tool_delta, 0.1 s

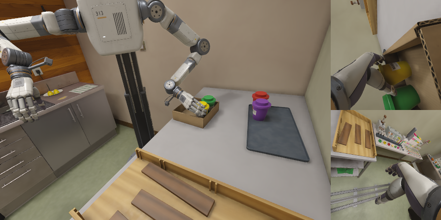R -534 225 514, 0 100 -1, 38 0 -92, 91, tips 15 -6 125, 21 100 126, 4 99 126, -13 100 122, -28 99 105. L 148 434 762, 84 54 4, -3 -3 100, 96, tips 15 10 124, 21 -104 125, 4 -106 125, -13 -104 122, -28 -103 103. Base. Camera 512, -6 48 88, 99 13 0

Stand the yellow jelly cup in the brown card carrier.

R500500500500500500499t500500500m500500500r500500500l500500500 L473501471500500500500t500500500i500500500m500501500r500499500l500500500
